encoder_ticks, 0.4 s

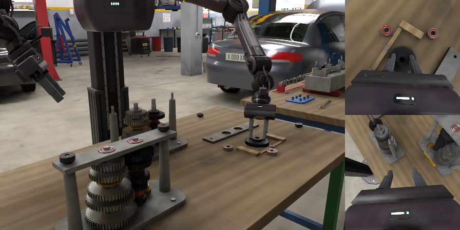R joints 73 92 -91 110 -51 22 -142, 405 -329 246, 18 54 -82, 95 -31 0, 53. L joints 59 55 -108 69 -14 17 -121, 529 320 28, 36 -43 -83, -77 -64 0, 37. Torso joints 858. Base. Camera 1292 -512 439, -82 50 -29, 53 85 -1
2879,3097,1008,3304,1462,2300,436,53,2715,2678,820,2830,1889,2242,674,37,858,0,0,2048

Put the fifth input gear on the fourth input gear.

2879,3100,1008,3307,1463,2300,436,53,2777,2766,832,3020,1829,2147,691,0,858,0,0,2048
